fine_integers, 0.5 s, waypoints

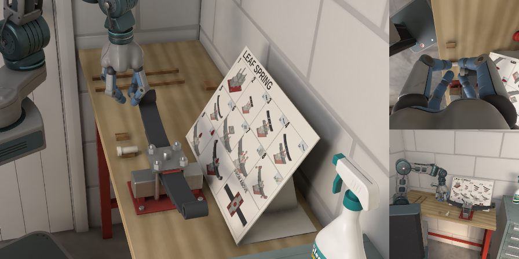R 315 -236 147, 4 -2 -100, 33 -94 3, 27, tips 0 -20 154, 26 0 157, 0 26 157, -13 0 152. Base. Camera -388 -1307 913, 55 62 -56, 77 -64 5
31453,-23577,14718,30725,5287,516,2680,0,-1958,15413,2559,0,15688,0,2622,15722,-1330,0,15190,0,0,0

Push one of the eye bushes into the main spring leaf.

31698,-23621,14706,30716,5286,538,1183,0,-2156,15465,1574,0,15266,0,1540,15235,-1623,0,15286,0,-2,2
